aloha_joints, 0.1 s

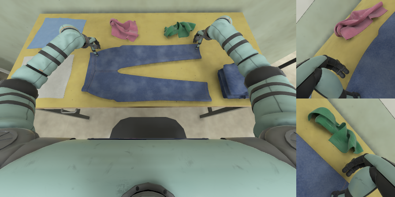R joints 56 45 -39 63 65 -63 41, 672 -313 824, 0 0 -100, 100 1 0, 45, tips 13 11 104, 18 68 105, 4 68 105. L joints 46 53 -37 82 62 -68 52, 617 320 825, 0 0 -100, -100 -1 0, 44, tips 13 -11 105, 18 -68 105, 4 -68 105. Torso joints 229. Base. Head 0 63. Camera 127 0 1325, 32 0 -95, 0 -100 0
[0.808, 0.926, -0.645, 1.437, 1.090, -1.184, 0.912, 0.55, 0.013, -0.011, 0.105, 0.018, -0.068, 0.105, 0.004, -0.068, 0.105, 0.972, 0.786, -0.675, 1.104, 1.129, -1.103, 0.708, 0.55, 0.013, 0.011, 0.104, 0.018, 0.068, 0.105, 0.004, 0.068, 0.105, 0.229, 0.000, 0.000, 0.000, -0.001, 1.100]

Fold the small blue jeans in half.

[0.807, 0.924, -0.646, 1.434, 1.087, -1.181, 0.910, 0.55, 0.013, -0.011, 0.105, 0.018, -0.068, 0.105, 0.004, -0.068, 0.105, 0.968, 0.786, -0.675, 1.104, 1.126, -1.099, 0.708, 0.56, 0.013, 0.010, 0.104, 0.018, 0.068, 0.105, 0.003, 0.069, 0.105, 0.229, 0.000, 0.000, 0.000, -0.002, 1.099]
